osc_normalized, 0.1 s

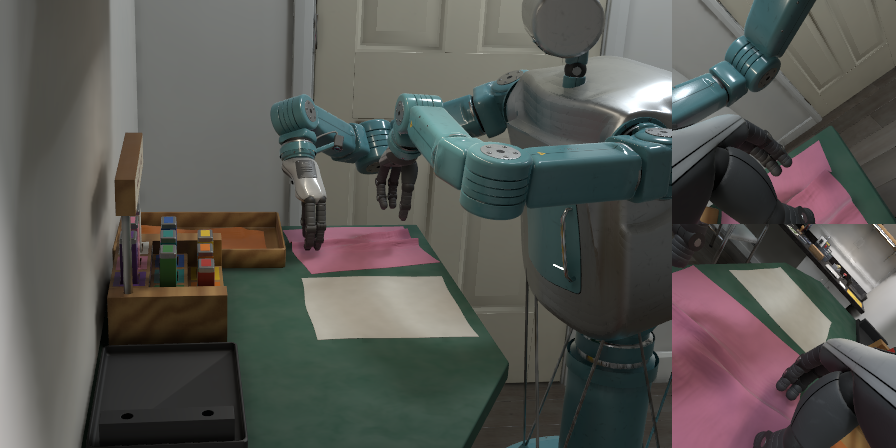R 590 -90 819, 0 1 -100, 7 100 1, 48, tips 15 16 124, 21 78 125, 4 78 125. L 430 -94 867, 0 0 -100, -4 100 0, 48, tips 15 -15 125, 21 -78 126, 4 -79 125. Base. Camera 1045 1520 1416, -28 -90 -32, -96 28 4

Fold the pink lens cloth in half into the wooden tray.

[0.000, 0.000, -0.008, 0.000, 0.000, 0.000, 0.01, 0.000, 0.000, 0.000, 0.000, 0.000, 0.000, 0.000, 0.000, 0.000, 0.000, 0.000, 0.000, 0.000, 0.000, 0.000, 0.00, 0.000, 0.000, 0.000, 0.000, 0.000, 0.000, 0.000, 0.000, 0.000, 0.000, 0.000, 0.000]
